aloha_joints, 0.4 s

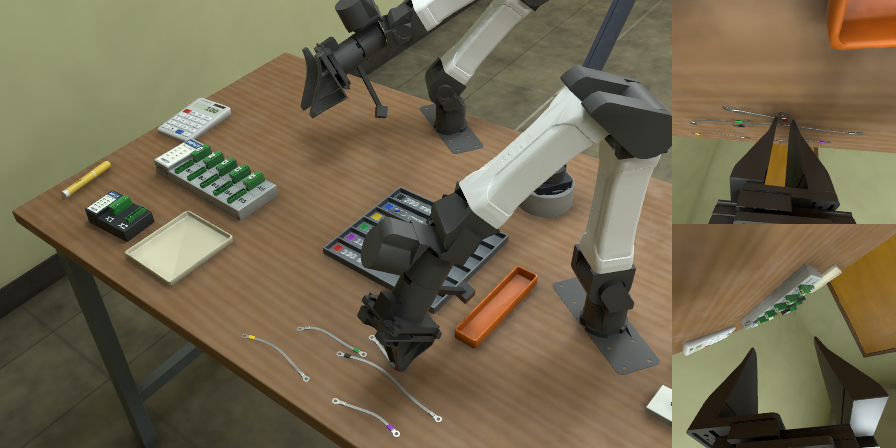R joints -14 -39 158 -5 69 11, 358 -304 114, 92 14 -37, -2 95 31, 75. L joints 7 -1 134 16 101 19, 383 278 14, 52 13 -85, -25 97 0, 18. Camera 610 959 878, -17 -75 -64, -96 28 -8
[0.128, -0.014, 2.339, 0.285, 1.766, 0.326, 0.24, -0.249, -0.688, 2.757, -0.092, 1.196, 0.184, 1.00]

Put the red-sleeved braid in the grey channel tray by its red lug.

[0.128, -0.013, 2.339, 0.283, 1.769, 0.324, 0.00, -0.249, -0.688, 2.757, -0.092, 1.196, 0.184, 1.00]
